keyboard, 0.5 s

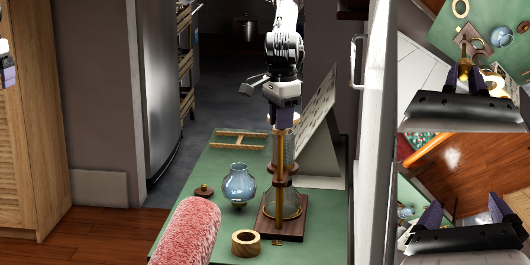R -531 466 1598, 0 100 0, -90 0 45, 94. L 178 541 1451, 0 100 0, -35 1 93, 24. Base. Camera 845, -1 36 93, 100 3 0

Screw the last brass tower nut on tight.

L> r1 z46
